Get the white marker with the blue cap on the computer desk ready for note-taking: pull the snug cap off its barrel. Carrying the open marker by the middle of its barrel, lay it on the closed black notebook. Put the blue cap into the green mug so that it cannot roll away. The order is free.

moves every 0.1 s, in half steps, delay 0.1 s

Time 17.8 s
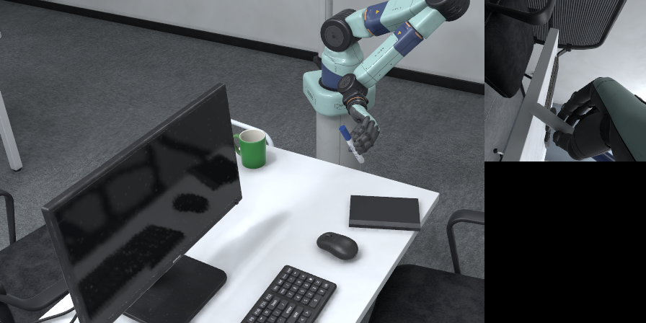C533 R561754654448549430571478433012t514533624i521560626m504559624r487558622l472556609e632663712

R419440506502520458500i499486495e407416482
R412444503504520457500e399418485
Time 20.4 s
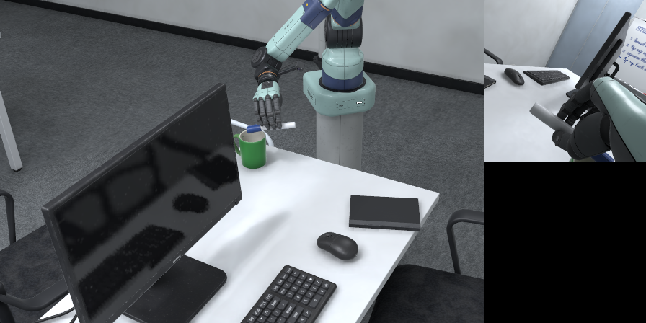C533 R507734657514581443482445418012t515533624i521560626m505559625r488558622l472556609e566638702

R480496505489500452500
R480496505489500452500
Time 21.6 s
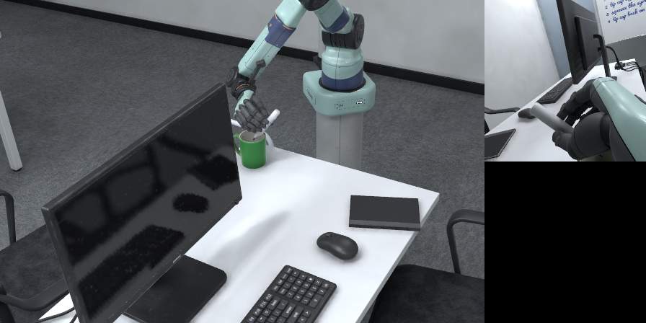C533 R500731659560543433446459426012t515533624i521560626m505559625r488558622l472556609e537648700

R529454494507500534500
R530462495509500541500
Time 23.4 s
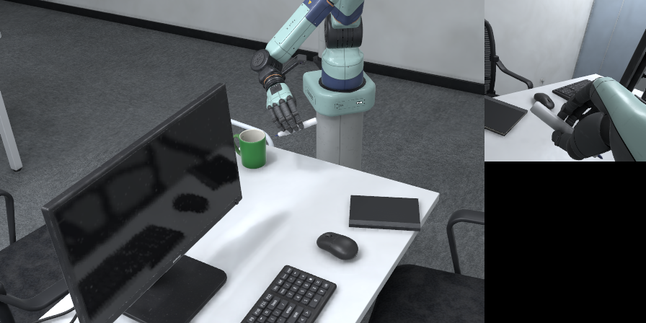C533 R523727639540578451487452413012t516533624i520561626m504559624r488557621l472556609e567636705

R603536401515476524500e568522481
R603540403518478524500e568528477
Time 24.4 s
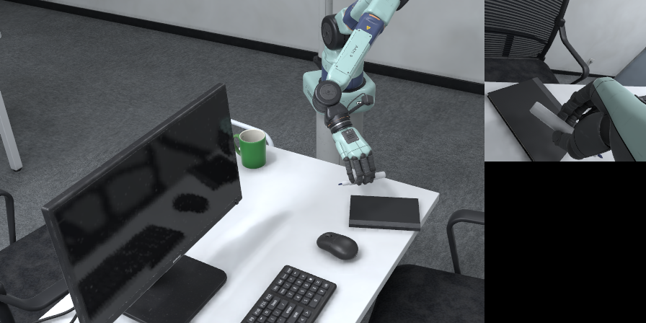C533 R564749601519597487531482407012t515533625i520560626m504559624r488558622l472556609e593651694

R556566446523484521500
R541556463515490517500
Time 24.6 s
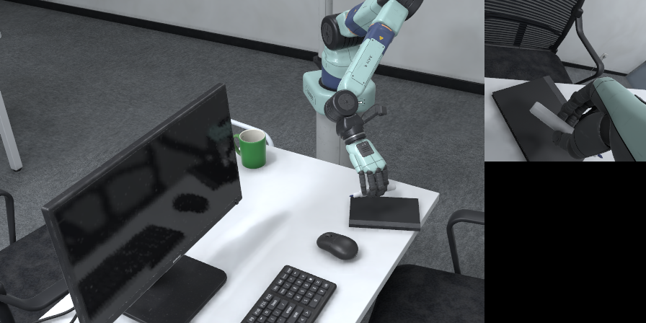C533 R570755596511599496538492408012t515533625i520560626m504559624r488558622l472556609e597658691

R524542478
R514532489502498503500
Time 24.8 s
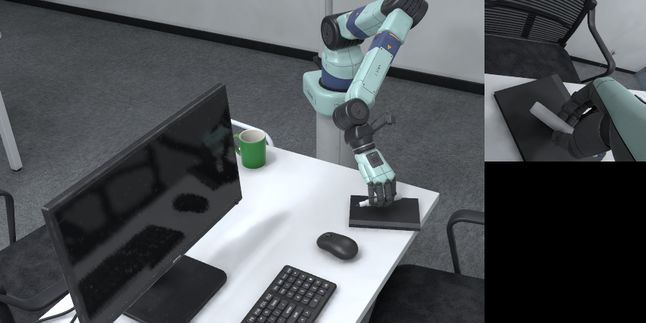C533 R573760592506600501541498409012t515533625i520560626m504559624r488558622l472556609e600665687

R506524494
R502516496
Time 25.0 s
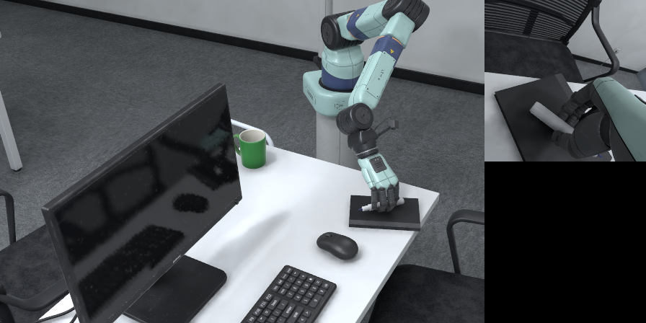C533 R574762592506600501541499409012t515533625i520560626m504559624r488558622l472556609e600666687

hold
hold
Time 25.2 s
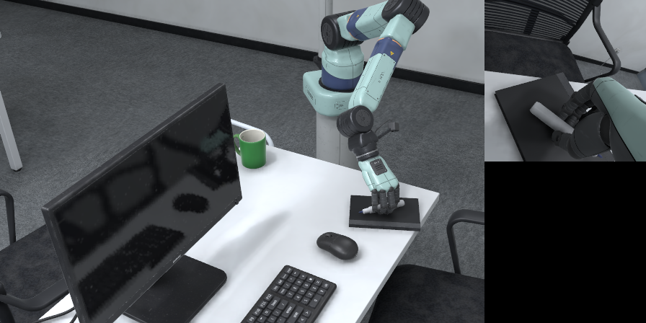C533 R574763592506600501541499409012t515533625i520560626m504559624r488558622l472556609e600667686

hold
R500502500t500512497i500492498m500497499
R500500500t499500500i500499500m500499500r500499500
Rt500498500i500502500m500502500r500502500l500502500
R500500500t500496500i500504500m500504500r500505500l500505500
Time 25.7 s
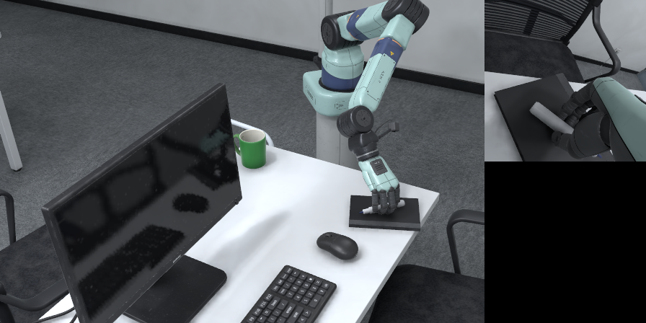C533 R574763591506600501541499409014t515532625i520561626m504559625r488558622l472556609e600667686

Rt500492499i500508499m500509500r500512500l500512500
Rt500492499i500507499m500509500r500510500
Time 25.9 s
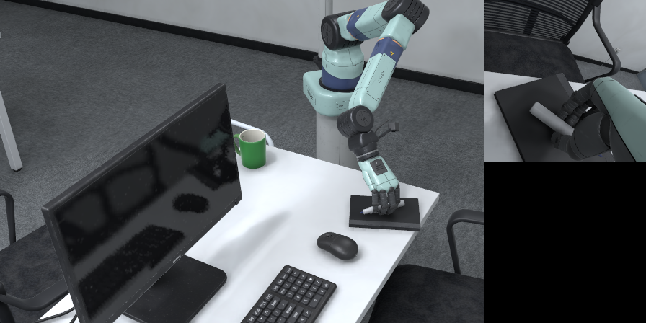C533 R574763592506600501541499409018t515530625i520564626m504562625r488561622l472559609e600667686

Ri500504500m500505501l500509500
Rt500499500
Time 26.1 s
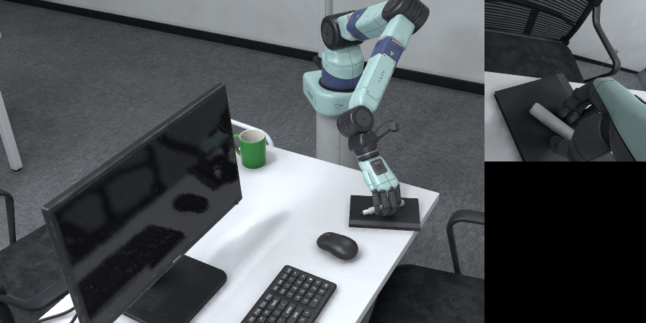C533 R574763591506600501541499409031t515523624i520569625m504569625r488569622l472568609e600667686

Rt500501500
hold
R500494500t500489500i501512499m500514499r499512500l500513500
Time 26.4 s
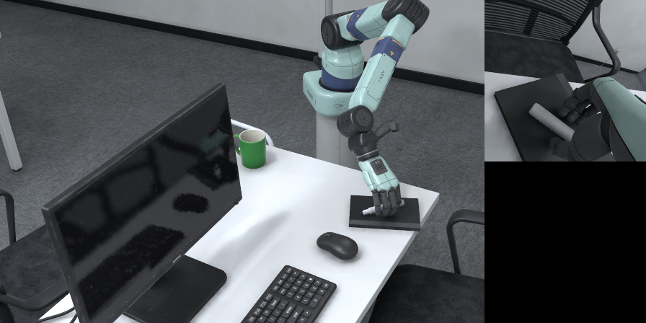C533 R574763591506600501541498409030t515524624i520569626m504569626r488569622l472570609e600667686

R500482500t500484501i501516500m500521499r499517500l500518500
R500458507m500518499r500514500
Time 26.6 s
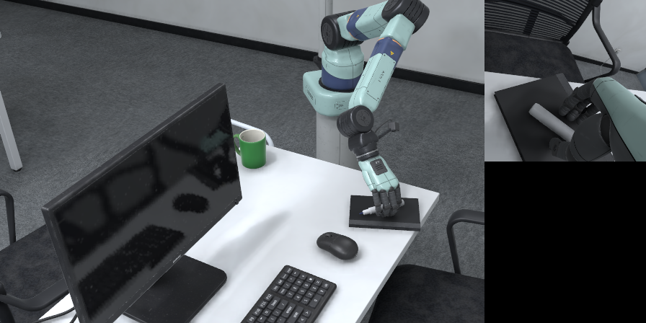C533 R574763591506600501541499409041t515519624i521575625m504575625r488575622l472577610e600667686

R500430514497500499500t500492500i500507500m500507500
R500408531490500499500m500499501l501501500
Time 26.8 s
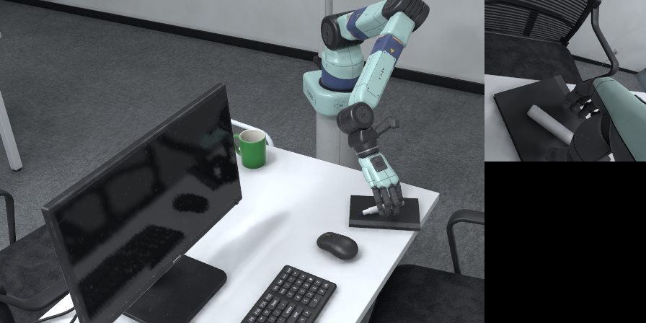C533 R574757592506600501541498409062t515509625i521585626m504588625r488585622l472588609e601664688

R499396548480500498500
R498394565473500498500m500498500e511398585
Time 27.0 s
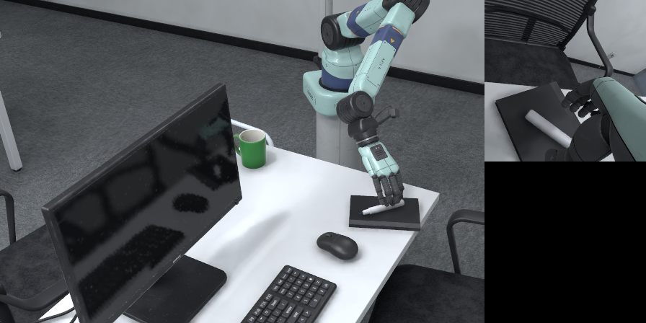C533 R574751594507600498541496409063t515508625i521585625m504587625r488585622l472588609e601661690

R497398579468500498500e506394597
R497408589467500499500e502398605
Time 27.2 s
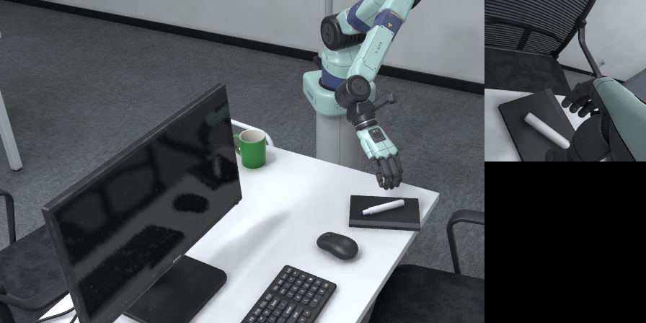C533 R574742599507599490541488410062t515508624i521585625m504586626r488585622l473588609e602653697

R496416599464500499500e491400611
R495432595467500499500e486416603
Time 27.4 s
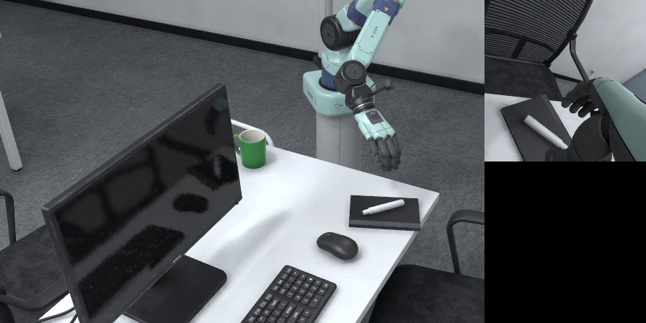C533 R574734606507598480541479411062t515508624i521585625m504585625r488585622l473588609e602644705

R497448582471500499500
R497468556481500500500
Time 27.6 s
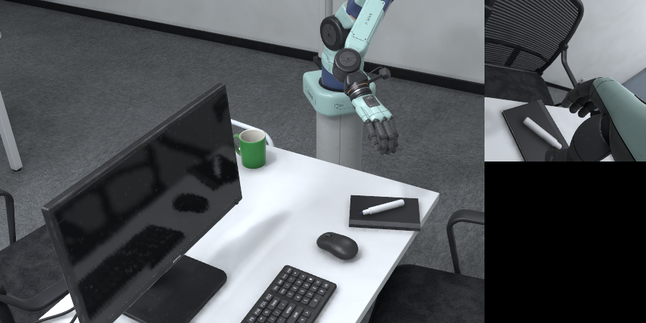C533 R573728614508595470541469414062t515508624i521585625m504585625r488585622l473588609e601636714

hold
hold
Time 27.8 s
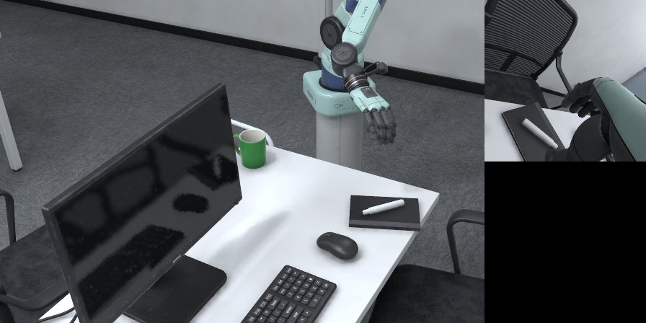C533 R573726619508593464540464416062t515508624i521585625m504585625r488585622l473588609e600632720

hold
R500500500
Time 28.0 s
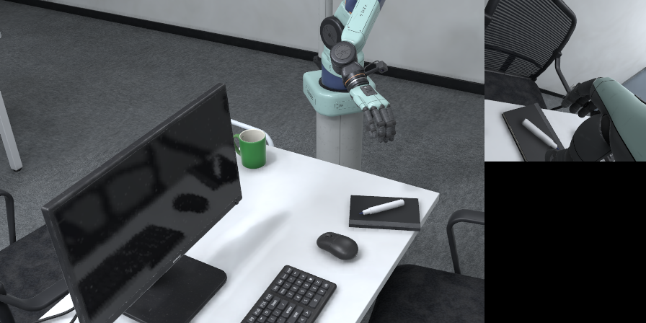C533 R573725619508593464541464416062t515508624i521585625m504585625r488585622l473588609e599631722

hold
hold
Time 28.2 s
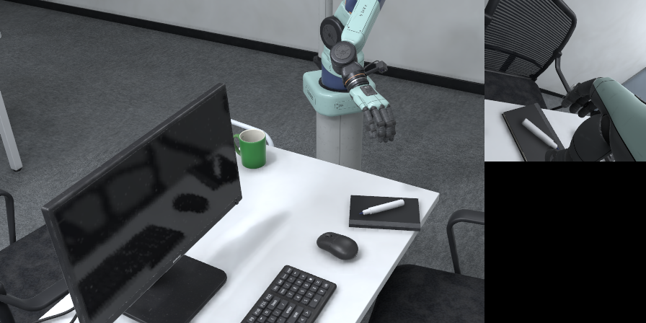C533 R573725619508593464541464416062t515508624i521585625m504585625r488585622l473588609e599631722

hold
hold
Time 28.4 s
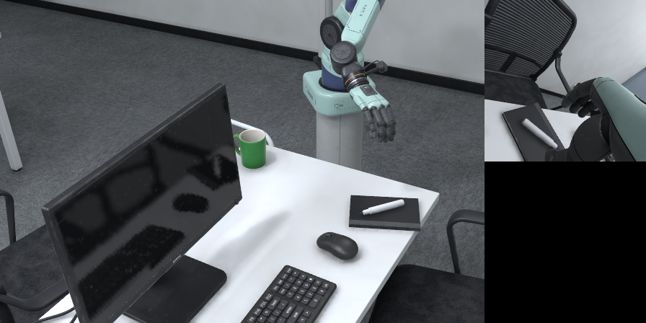C533 R573725619508593464541464416062t515508624i521585625m504585625r488585622l473588609e599631722

hold
hold
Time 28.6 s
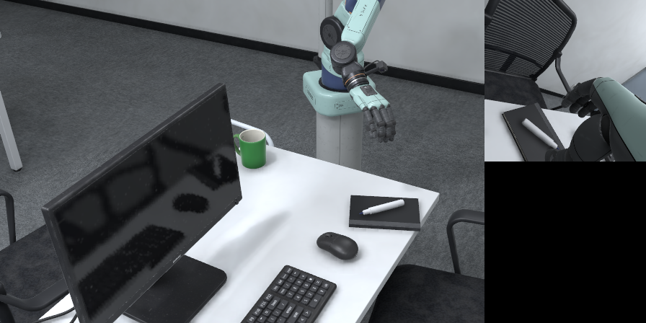C533 R573725619508593464541464416062t515508624i521585625m504585625r488585622l473588609e599631722

done
